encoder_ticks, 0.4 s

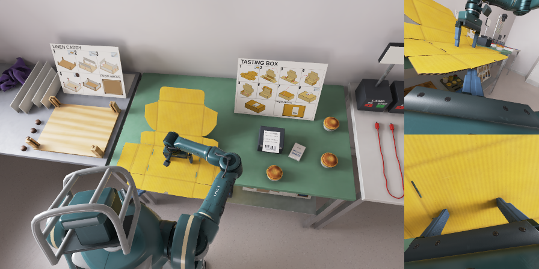R joints 84 19 -99 90 -96 79 -108, 459 -40 15, 1 0 -100, 1 100 0, 110. L joints -40 -3 11 118 102 -62 76, 281 117 -18, 65 -76 1, -76 -65 -1, 0. Torso joints 357. Base. Camera -50 -359 1220, 48 16 -86, 17 -98 -9
3009,2268,922,3071,960,2949,821,110,1590,2010,2176,3391,3205,1343,2911,0,357,0,0,2048

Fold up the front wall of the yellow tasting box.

2996,2264,912,3063,948,2935,821,110,1656,2104,2123,3532,3057,1406,3190,0,355,0,0,2048
